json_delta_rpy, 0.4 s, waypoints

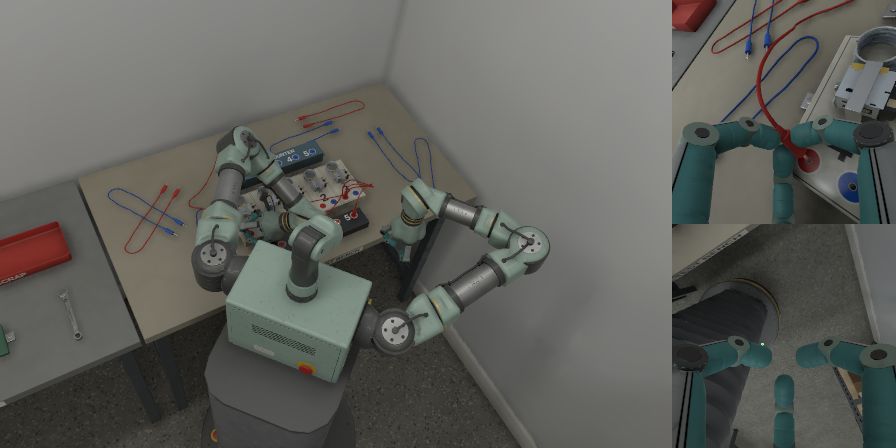R 383 -170 186, 0 0 -100, -13 -99 0, 24, tips 0 -20 132, 17 10 132, -17 10 132. L 340 289 54, -14 81 -57, 99 17 0, 10, tips 0 15 132, 10 -6 131, -10 -7 132. Base. Camera -560 -156 1540, 57 11 -81, 34 -93 11

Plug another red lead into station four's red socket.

{"right": {"position": {"x": 0.3, "y": 0.0, "z": -0.2}, "thumb": {"thumb_x": 0.0, "thumb_y": -0.4, "thumb_z": 0.3}, "index": {"index_x": 0.6, "index_y": 0.2, "index_z": -0.1}, "middle": {"middle_x": -0.2, "middle_y": 0.2, "middle_z": 0.2}}, "left": {"position": {"x": 8.0, "y": -21.0, "z": -1.7}, "rotation": {"roll": -9.7, "pitch": -1.5, "yaw": -0.2}, "grip": 0.00, "thumb": {"thumb_x": 0.0, "thumb_y": -5.4, "thumb_z": -3.4}, "index": {"index_x": -1.5, "index_y": 4.7, "index_z": -2.3}, "middle": {"middle_x": 0.7, "middle_y": 6.4, "middle_z": -3.0}}}
